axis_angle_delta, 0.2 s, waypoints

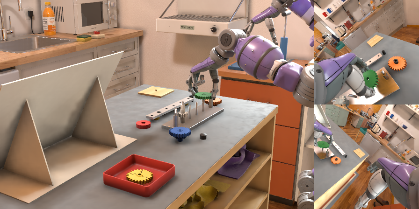R 353 38 215, 0 0 -100, 100 0 0, 96, tips 15 -12 123, 21 106 124, 4 106 125, -13 107 122. L 503 341 79, 0 0 -100, -96 29 0, 57, tips 15 -9 124, 24 -81 125, 6 -81 125, -10 -43 55. Base. Camera 208 1703 489, 31 -90 -31, -95 -32 -1

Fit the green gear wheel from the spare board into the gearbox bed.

left position: 0.0 0.1 -0.2; rotation: 0.00 -0.02 -1.00 0.5; gripper: 4.2; thumb: 0.1 -1.5 -0.1; index: -0.1 0.8 -0.1; middle: 0.0 0.7 -0.2; ring: 0.0 0.0 0.0
